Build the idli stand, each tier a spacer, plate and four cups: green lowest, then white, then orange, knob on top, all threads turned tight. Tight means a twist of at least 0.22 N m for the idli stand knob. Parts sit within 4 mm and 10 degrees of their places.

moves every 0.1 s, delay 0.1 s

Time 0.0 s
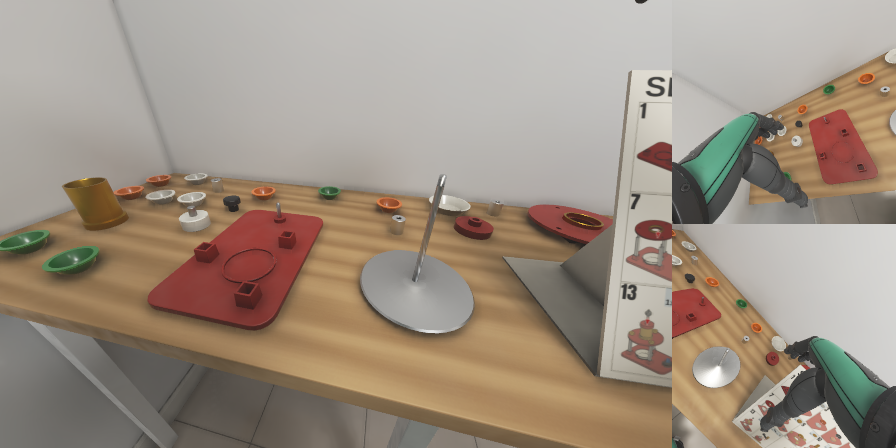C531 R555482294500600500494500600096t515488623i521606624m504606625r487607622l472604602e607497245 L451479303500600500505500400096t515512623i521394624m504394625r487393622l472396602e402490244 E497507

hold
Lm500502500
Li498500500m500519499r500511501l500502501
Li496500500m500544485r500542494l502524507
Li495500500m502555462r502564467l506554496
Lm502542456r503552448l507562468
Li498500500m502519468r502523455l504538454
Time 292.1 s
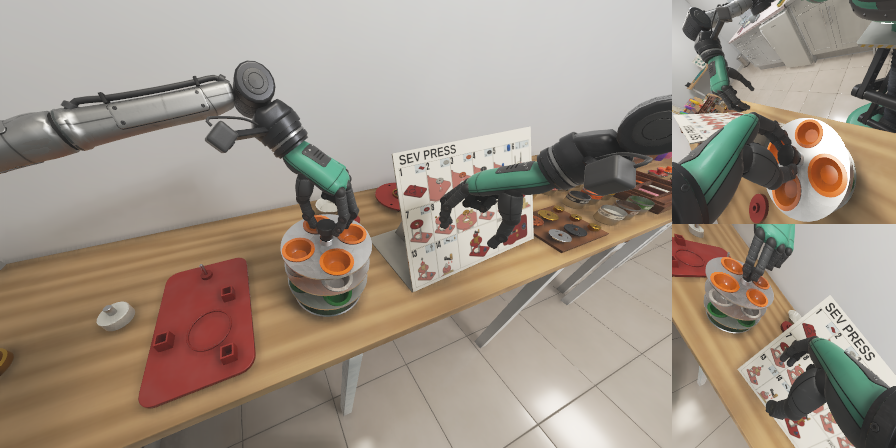C540 R558568324500600498428501569064t515508625i523586625m506586626r490540566l478539559e626535242 L494564326500600500408500539028t516475625i524431626m506431626r490457556l478458551e406524286 E500532

L500500500500557500500t499497499i500502499m500502499r500501503l501501503
L500500500500552500500r500501504e549500516
L500501500500542500500t499494498i500503499m500503499r500501503l500501503
L500500500501528501500t500489498i499504499m500504499r500500501l500500501
L500500500501514501500t500484496i499507499m500507498r500500499l500500499
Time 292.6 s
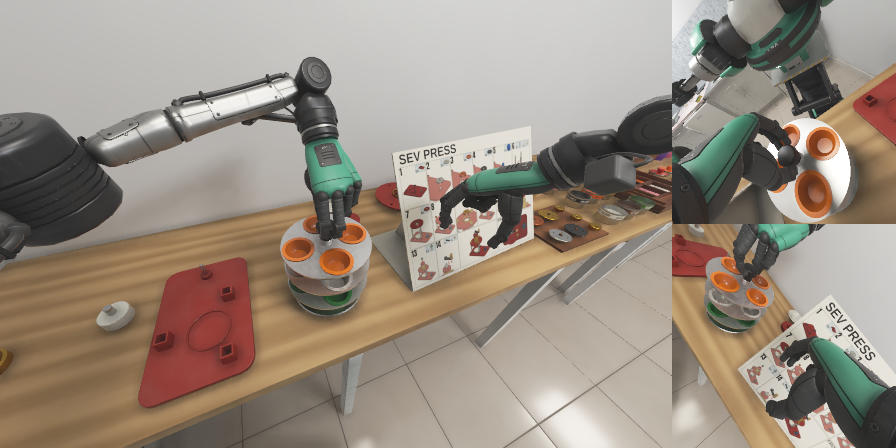C540 R558568324500600498428501569064t515508625i523586625m506586626r490540566l478539559e625535242 L494564326501600499471501596029t516476624i524432625m506432625r490458560l478460554e429527296 E500532

Lt501477494i499510498m500510497r500499498
Lt500479494r500499497l500499498
Lt500481495i499509498m500508497
L500500499501497501500t500490498i499505499m500505499r500500499
L500499499501492501500t500499500i499500500m500501500r500501501l500501501
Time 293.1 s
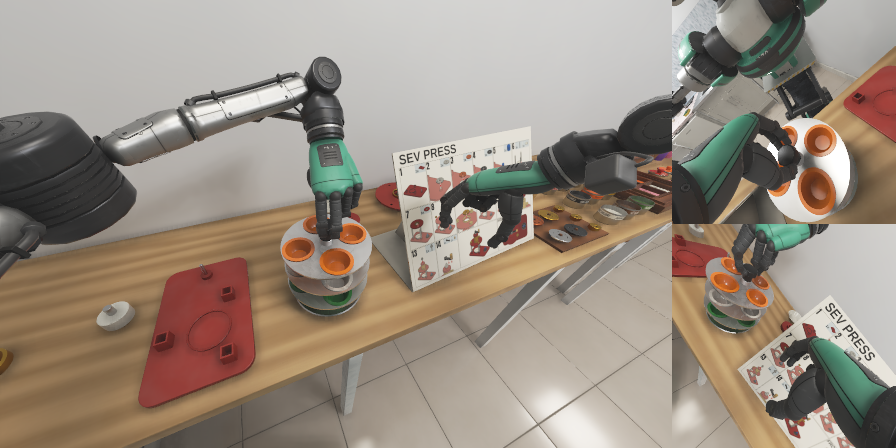C540 R558567324500600498428501569064t515508625i523586625m506586626r490540566l478539559e626535243 L494564326501600500477500597027t516475624i524432625m506432625r490457557l478459552e433527296 E500532

L500499499501484501500t500501500i500499500m500499500e486496497
L500500500501473501500t500501500i500498500m500498500
L500500500501462500500t501501500i500498500m500497500
L499499500501453499500t501502500i500497500m500497500e454498484
L499499499501447499500
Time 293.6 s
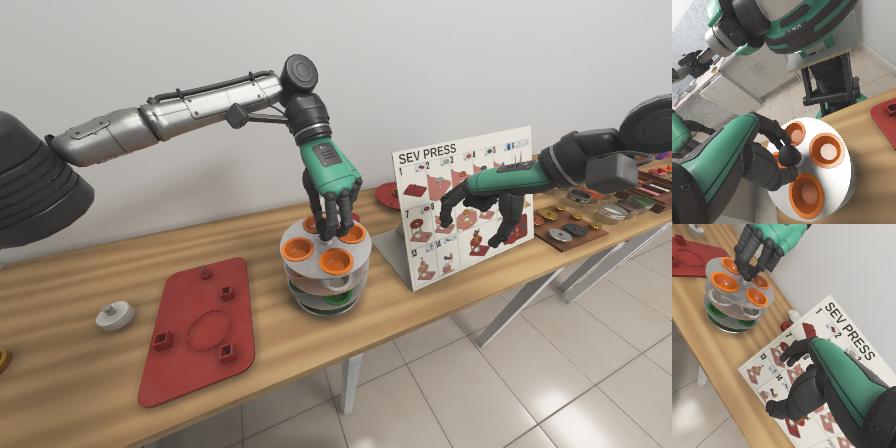C540 R558567324500600498428501569064t515508625i523586625m506586626r490540566l478539559e625535242 L494564326499600501437498578033t515478625i524430625m506429626r490458558l478460553e423526294 E500532

L499499499501444499500i500498500m500498500r500500502l501500501e453489475
L500500499501443499500t499501500l501501502
L500499500501443499500l501502503
L500499500501445498500r500500502l501502503e476475474
L500499500501449498500e487465476
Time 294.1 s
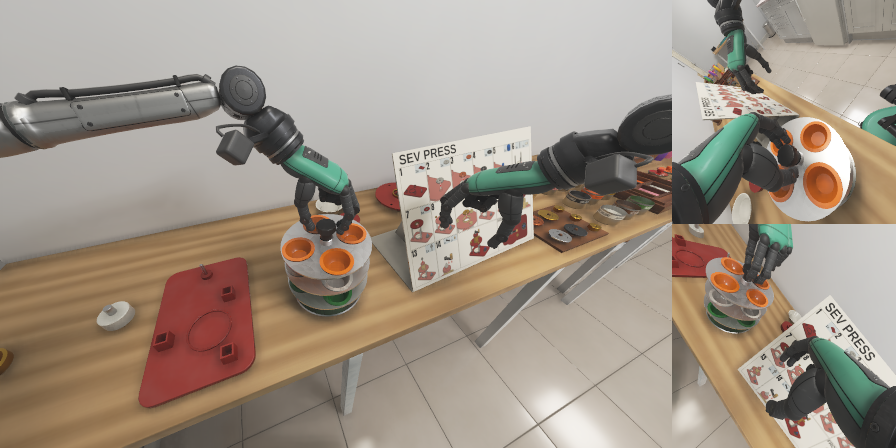C540 R558567324500600498428501569064t515508625i523586625m506586626r490540566l478539559e626535243 L494564326498600501401498489037t515479625i524427625m506427626r490458560l479461555e402520282 E500532

L500499499501452499500r500500502l500500502
L500499499501453500500r500500502
L501499499501453500500
L501499500501450499500r500500502l500500501e525467497
L501499500501447499500l501500501
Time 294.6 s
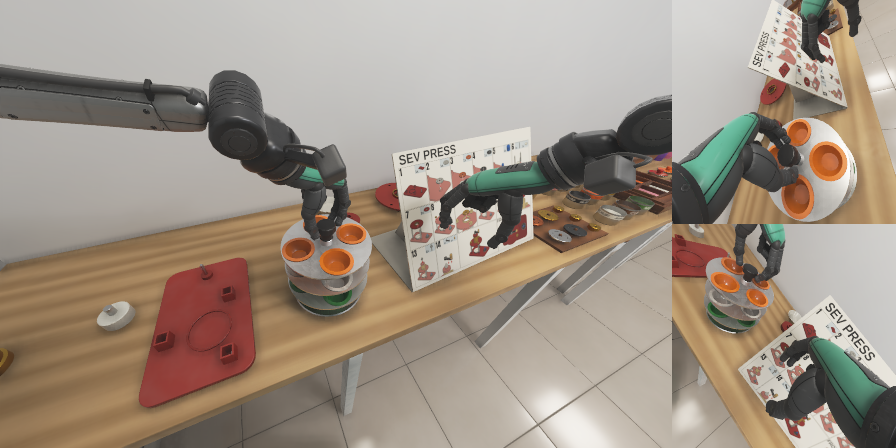C540 R558568324500600498428501569064t515508625i523586625m506586626r490540566l478539559e626535243 L494564326499600501443500418037t515479625i524427625m506427626r490458563l478462558e401504274 E500532

L500499500501444500500e546469506
L500499500500443500500r500501501l500499501
L500499500500443500500e557480509
L501500500500443501500r500501501
L501500500500443501500
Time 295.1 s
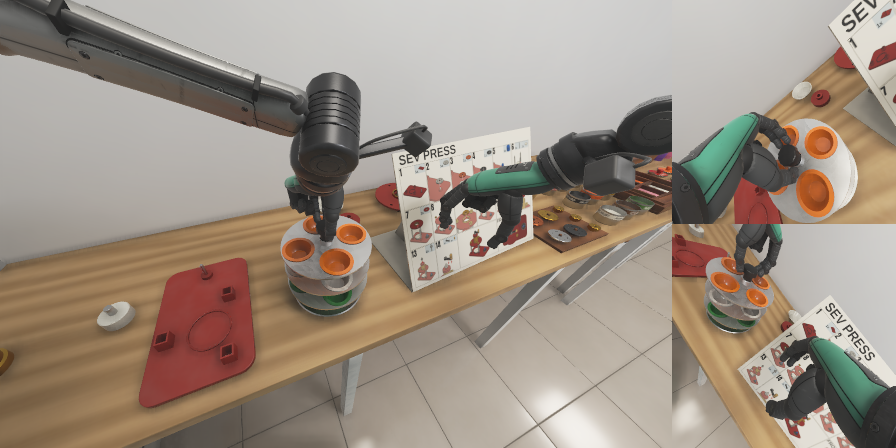C540 R558568324500600498428501569064t515508625i523586625m506586626r490540566l478539559e625535243 L494564326500600501538501408037t515479625i524427625m506427626r490459565l478461559e423490277 E500532

L501500499500443500500e550503510
L500500499500443500500r500500501
L500500498500444500500
L501500498499451500500e530514510
L501500499500461500500
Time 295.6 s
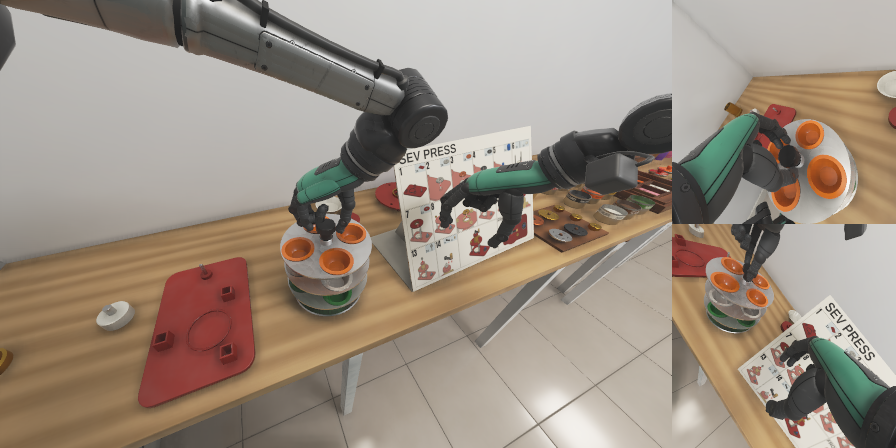C540 R558567324500600498428501569064t515508625i523586625m506586626r490540566l478539559e625535243 L494564325500600502598500483037t515479625i524427625m506427626r490460566l478461559e447492282 E500532

L500500500500476500500e509512508
L499500499500490500500
hold
L500499500500500500500
hold
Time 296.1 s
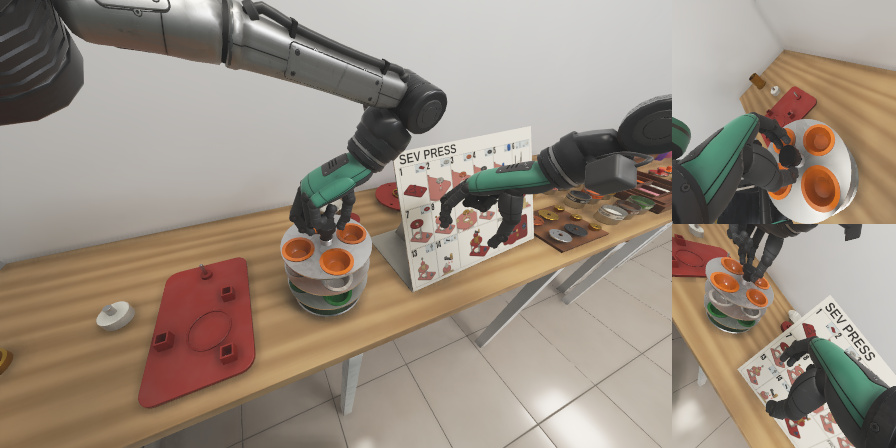C540 R558567324500600498428501569064t515508625i523586625m506586626r490540566l478539559e626535242 L494564325499600501599501512037t515479625i524427625m506427626r490460566l478461559e452496285 E500532

Lt500499500i500501500m500501500
L500500500499501500500t500493500i500506500m500507500
L500501501499502499500t500491500i500508500m500508500
L500501501499502499500t500489498i499505499m500505498r500500499l501500499
Lt502478493i499509497m500508496r500500497l501500497
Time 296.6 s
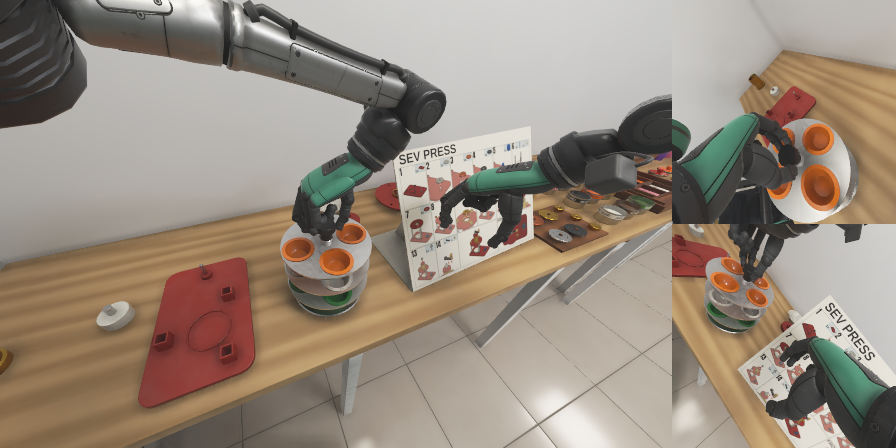C540 R558567324500600498428501569064t515508625i523586625m506586626r490540566l478539559e625535243 L495564326500600500599500511029t515476625i524432626m506432626r490460566l478461559e452496285 E500532

L500503500t504466486i498515495m500514493
L500504500t504465486i498516495m500515494r500500497
L499505500500505500500t504465486i497518495m499517494r500500497l500500498
L499505500500513500500i497519494l500500498
L499505500500519500500r500500497l501499498
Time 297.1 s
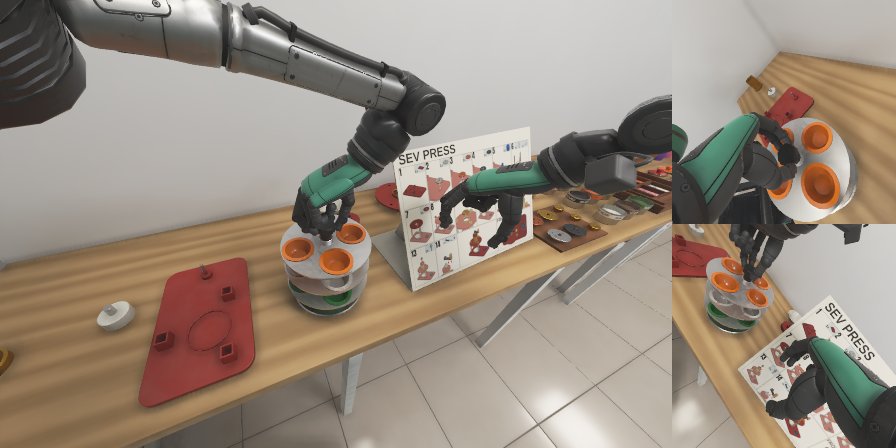C540 R558567324500600498428501569064t515508625i523586625m506586626r490540566l478539559e625535243 L495564326500600500600500506026t515473624i524431625m506433624r490460562l479461556e451496285 E500532

L499506500500523500500m500515494r500500497l501499498
L499506500499524500500
L499506501499525500500r500499497l500500498
L499506501499525500500
L499506501500525500500
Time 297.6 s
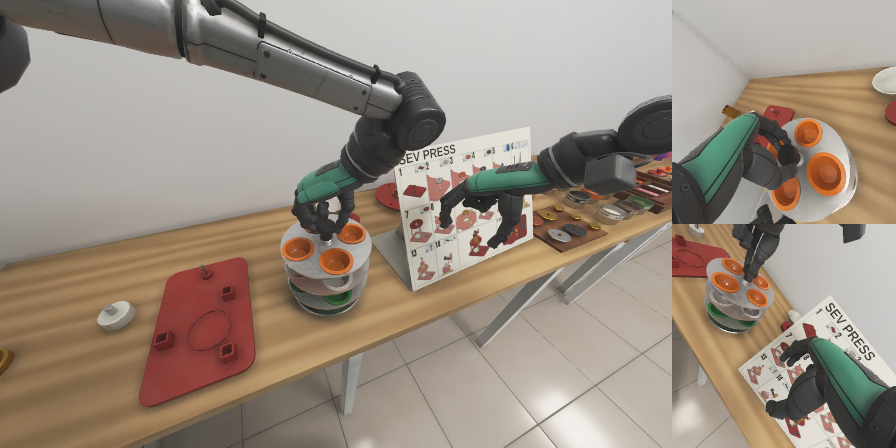C540 R558567324500600498428501569064t515508625i523586625m506586626r490540566l478539559e625535243 L495564326500600501594500466026t516473624i523432625m505433624r491459558l479460553e446493284 E500532

L500506501500525500500t502465485r499499499l500499499
L500506501499525500500
L500506501499525500500
L500506501499525500500t503466486r500499499l500499499
L500506501500525500500
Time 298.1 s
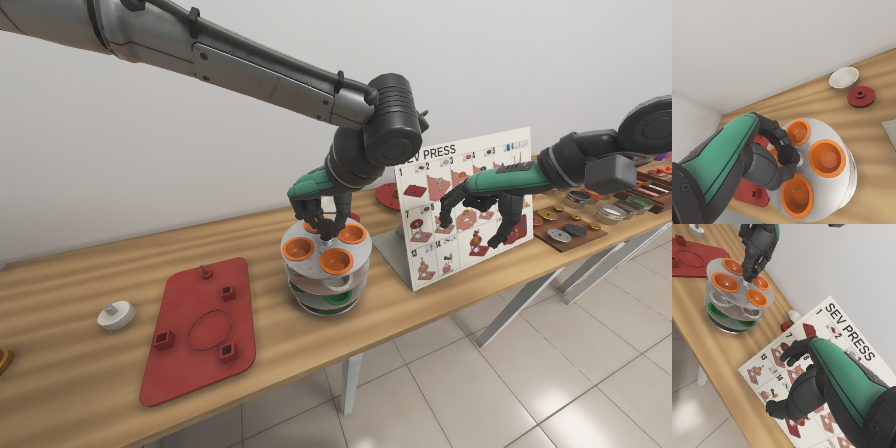C540 R558567324500600498428501569064t515508625i523586625m506586626r490540566l478539559e626535243 L495564326500600501571500429026t515473624i523432625m505433624r490458557l479459552e436492282 E500532

L500506501500525500500
L500507501499525500500
L500507501499525500500
L500507501499525500500
L500507501499525500500
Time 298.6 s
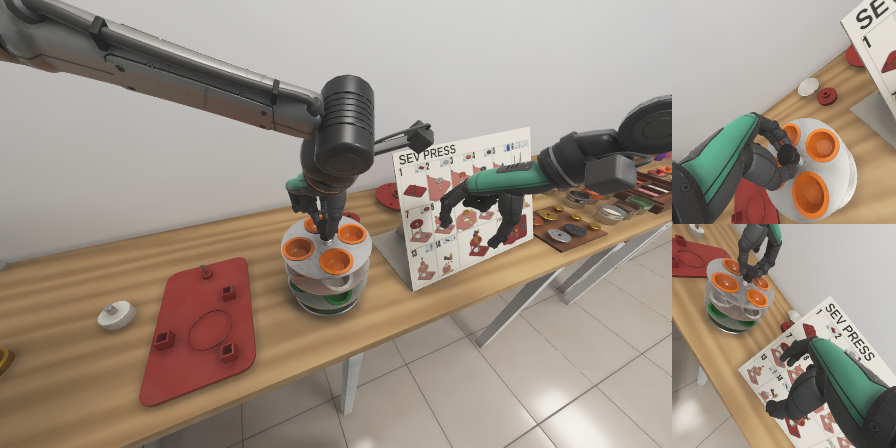C540 R558567324500600499428501569064t515508625i523586625m506586626r490540566l478539559e626535243 L495564326500600501534501406026t515473624i523432625m505433624r490458556l478458551e425493281 E500532

L500506501499525500500
L501507501500525500500
L501507501500525500500
L501506501499526500500
L501507501499526500500
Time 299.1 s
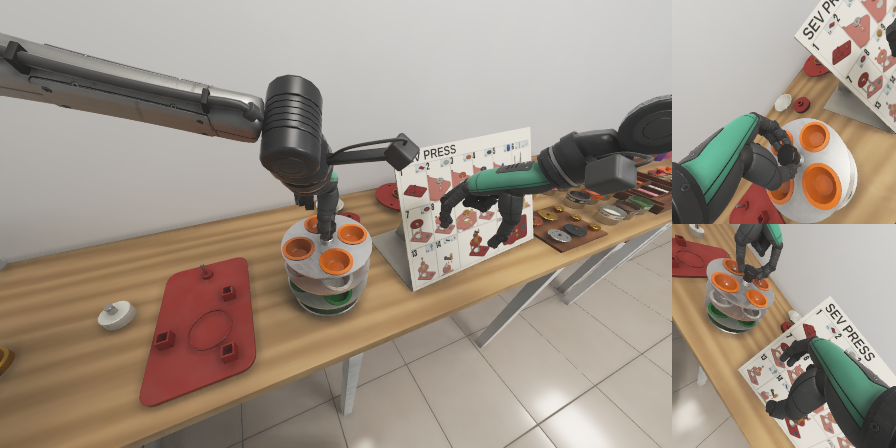C540 R558567324500600499428501569064t515508625i523586625m506586626r490540566l478539559e626535243 L495564326500600501492501400026t516474624i523432625m505433624r490458556l478458551e413498279 E500532

L501507500500525500500
L501507500500525500500t500464485m501513495r500499500
L502507500499526501500
L502507500499522500500
L502507500500516500500t497465485
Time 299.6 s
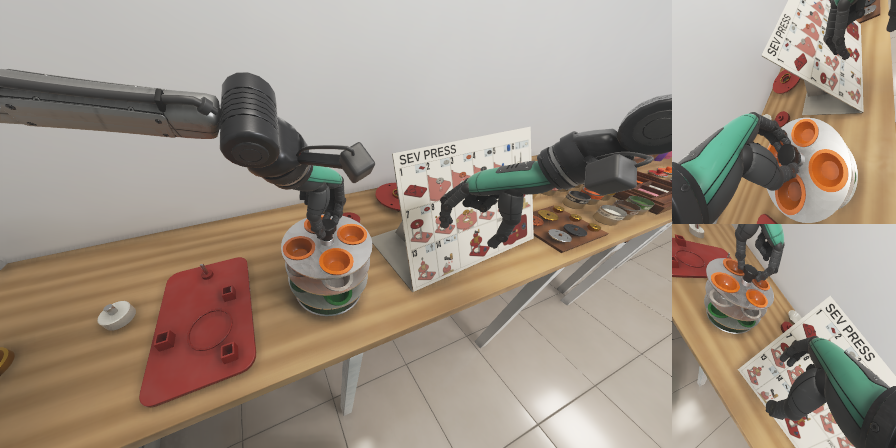C540 R558567324500600498428501569064t515508625i523586625m506586626r490540566l478539559e626535243 L494564326500600501451501413026t518474624i523432625m505434624r490457556l478458551e403505277 E500532

L502507500500511500500
L502507499499510500500
L502506499499510500500
L502507499499509500500
L502507499500509500500t495465485
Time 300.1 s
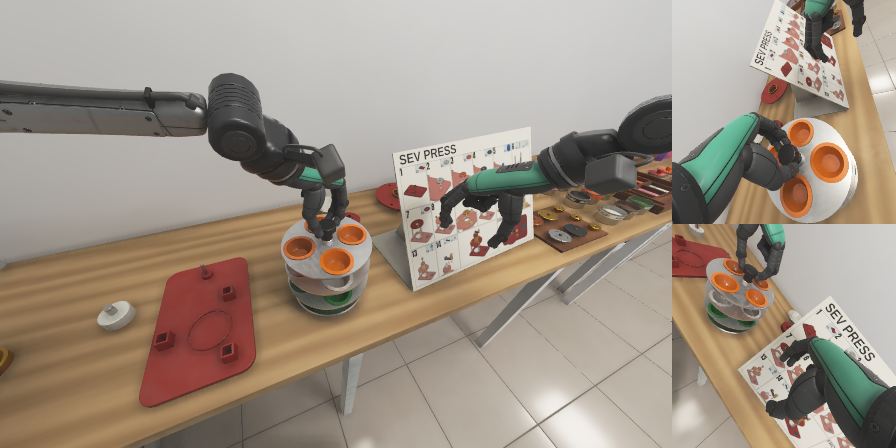C540 R558567324500600498428501569064t515508625i523586625m506586626r490540566l478539559e626535243 L494564326500600501437501423026t519474624i522432625m505434624r490457556l478458551e400508276 E500532

L501500500500498500500
hold
Lt494465485i499519494
hold
hold
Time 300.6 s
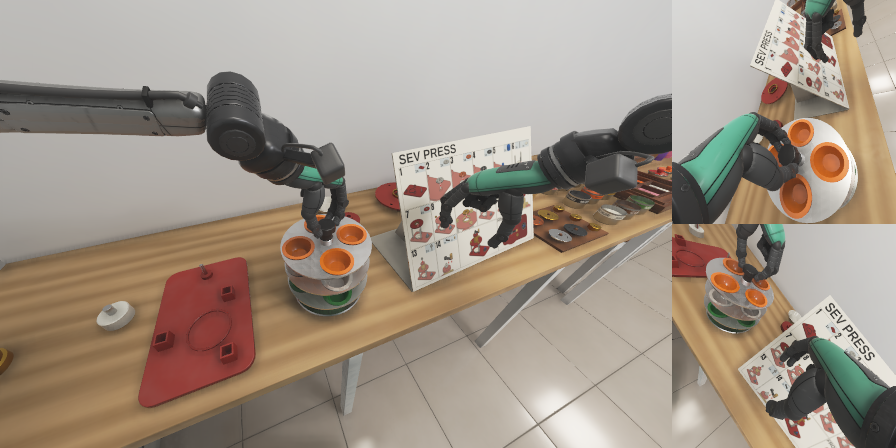C540 R558567324500600498428501569064t515508625i523586625m506586626r490540566l478539559e626535243 L494564326500600501438501421026t518474624i523432625m505434624r490457556l478458551e400509276 E500532

L500500500500500500500
Lt494465485
hold
hold
L500500500500500500500
Lt493465485
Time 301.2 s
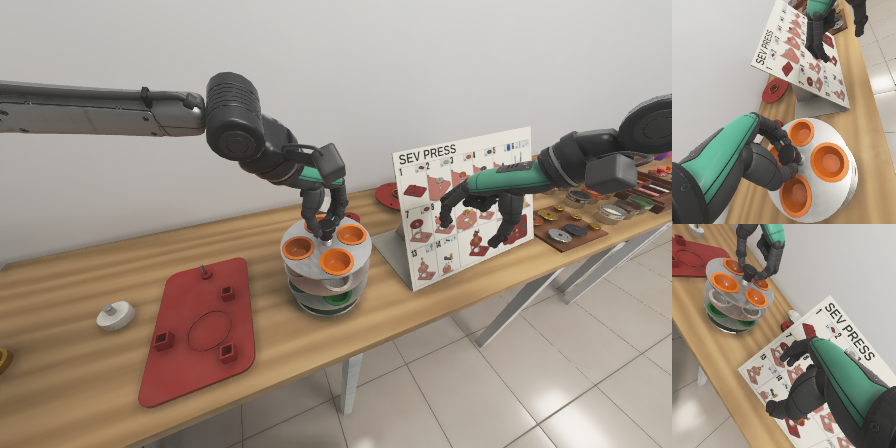C540 R558567324500600498428501569064t515508625i523586625m506586626r490540566l478539559e626535243 L494564326501600501439501421026t517474624i523432625m505434624r490457556l478458551e399509276 E500532

hold
hold
L500500501500504500500t497471490i499515496m500511497
L501501501500506500500t497489497i500506499m500504499
Lt500501500i500499500m500499500
Lt499501500
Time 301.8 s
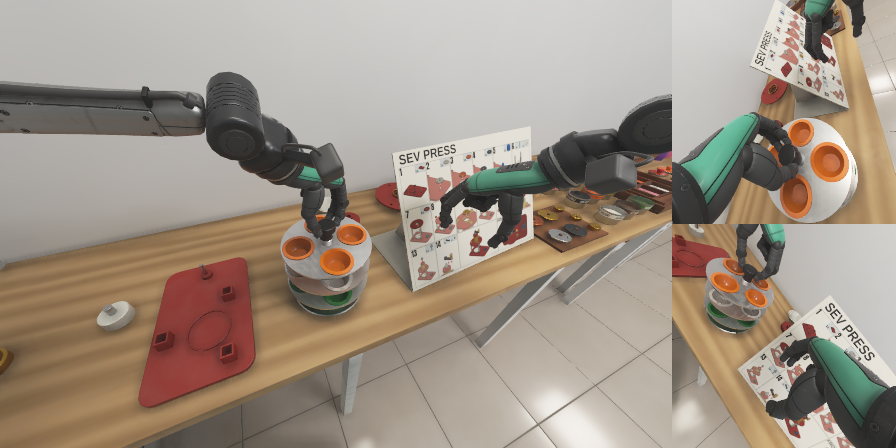C540 R558567324500600498428501569064t515508625i523586625m506586626r490540566l478539559e626535243 L494564326500600501437501422027t518475624i524432625m505434625r490457556l478458551e399509276 E500532

Lt499501500i499498500m500498500
L500499500t499501500i500497500m500497500
L500492500500499500500t498504499i500495500m500494500r500500501l500500501
L499483500t497510499i500491500m501490500r500503503l500502504
L499474499t498508500i500494500m501492500r500503504l500501503
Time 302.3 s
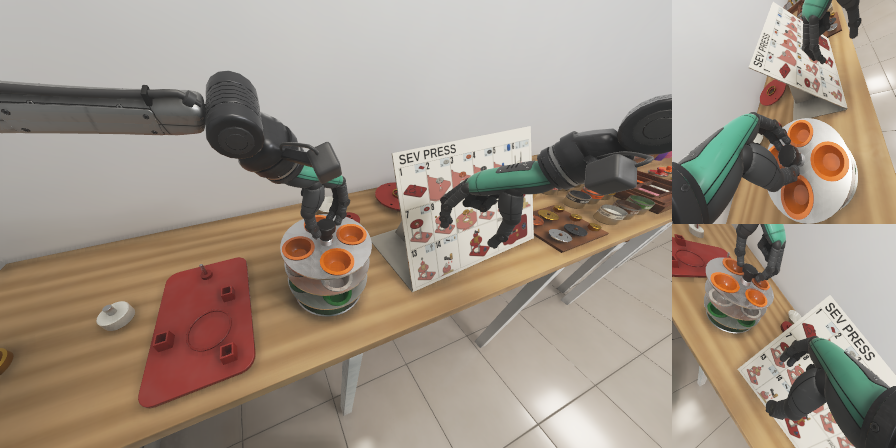C540 R558567324500600498428501569064t515508625i523586625m506586626r490540566l478539559e626535242 L494563326500600501436501423034t517478624i524428625m505430625r490457556l478458551e399509276 E500532

L496469499500502500500t499504500r500502506l501502505
L490464497500507500500l500500503e493495490
L484463496500511500500t500499500r500500503l500500503e490497488
L483469497500510500500r500500502l500500502
L486479497500507501500r500500502
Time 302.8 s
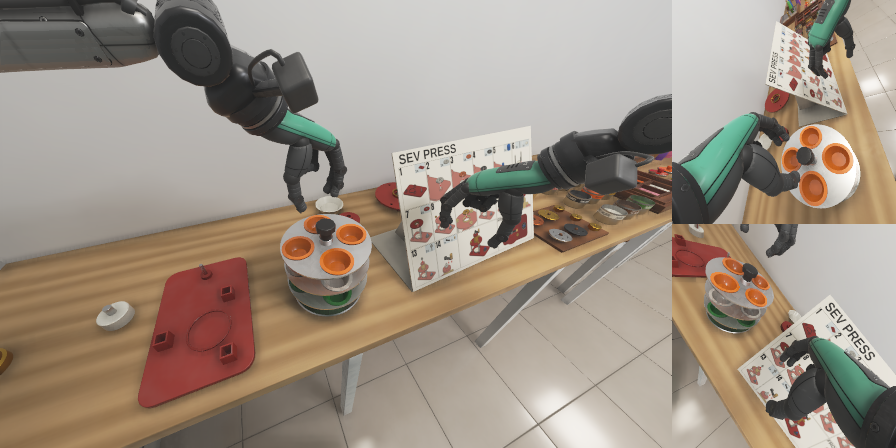C540 R558567324500600498428501569064t515508625i523586625m506586626r490540566l478539559e625535242 L490547325500600501430501428048t516485624i524422625m506422625r490460563l478460557e396506271 E500532

L492489499499504501500r500500502
Lr500500502l500500501
hold
hold
Ll501501501
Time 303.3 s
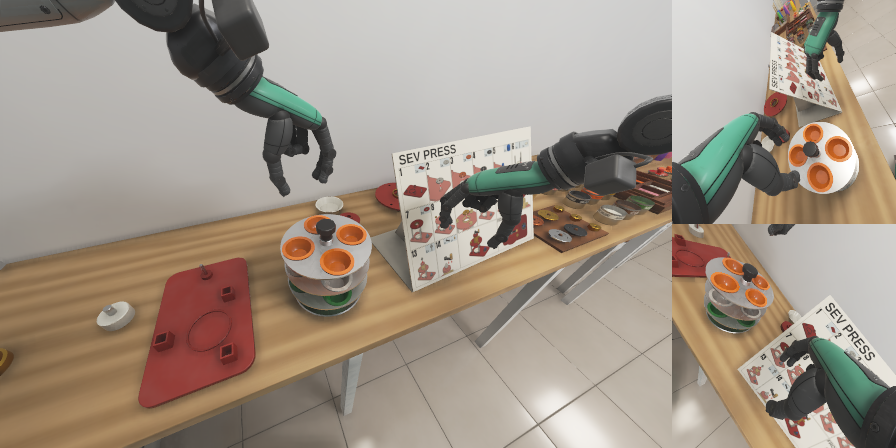C540 R558568324500600498428501569064t515508625i523586625m506586626r490540566l478539559e625535242 L486541325500600500425500434048t516485624i524422625m506422625r490460566l478460559e394507270 E500532

hold
hold
hold
hold
hold
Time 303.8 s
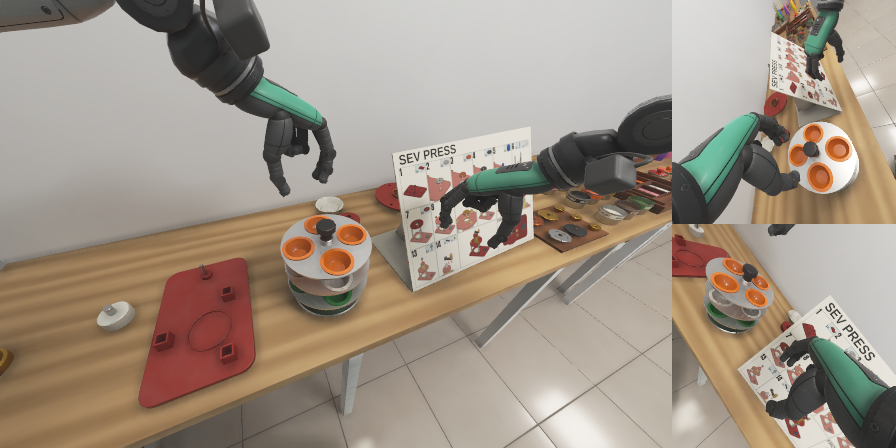C540 R558568324500600498428501569064t515508625i523586625m506586626r490540566l478539559e626535243 L486541325500600500425500433048t516485624i524422625m506422625r490460566l479461560e394507270 E500532

hold
hold
hold
hold
hold
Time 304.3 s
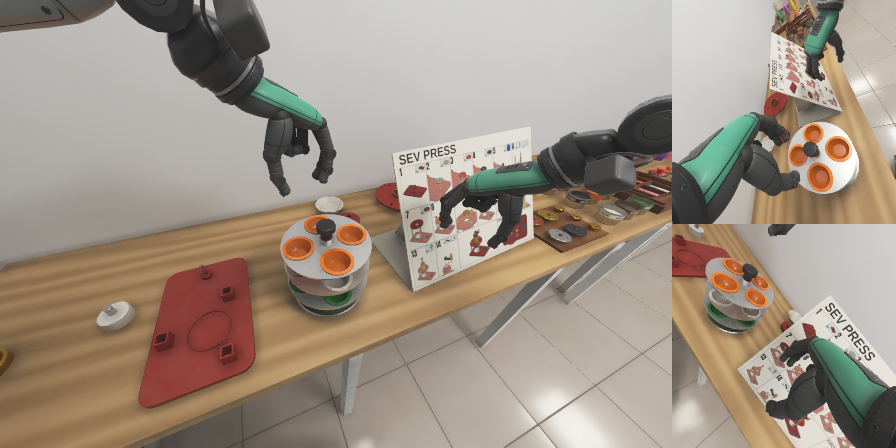C540 R558568324500600498428501569064t515508625i523586625m506586626r490540566l478539559e625535243 L486541325500600500425500433048t516485624i524422625m506422625r490460566l479461560e394507270 E500532

done
